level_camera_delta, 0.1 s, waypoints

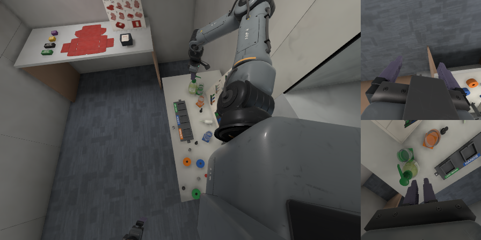R 96 688 655, 0 100 0, -34 0 -94, 18. L -193 757 -263, 0 100 0, 18 0 98, 94. Base. Head -80 66. Camera 923, 0 91 41, 100 0 0

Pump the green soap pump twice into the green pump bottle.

R500500500500500500496 L500501500 B500500500 E501500
